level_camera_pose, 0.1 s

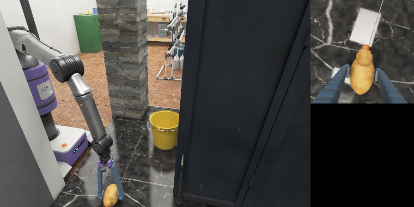R -284 1098 732, 1 100 -7, -100 1 2, 99. Camera 1240, 0 50 87, 100 0 0
R429774433501600493400501502099

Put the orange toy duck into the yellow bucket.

R431765435502600493400502502089
